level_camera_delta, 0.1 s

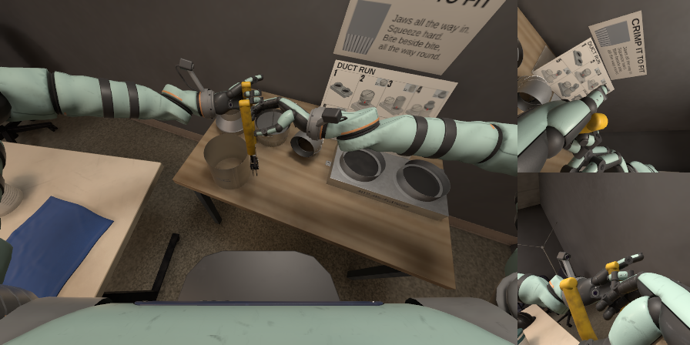R -7 303 305, -93 30 -22, -26 -8 96, 36, tips 13 13 104, 17 63 105, 3 62 105. L 12 272 356, 83 -39 -40, -56 -52 -64, 0, tips 55 -80 66, 18 -35 56, 4 -41 52. Base. Head 0 54. Camera 679, 0 86 51, 100 0 0

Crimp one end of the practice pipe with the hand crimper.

R500500500500500500501t500501501i500500500m500502500 L500499500500500500500t499499500i501499494m500498495
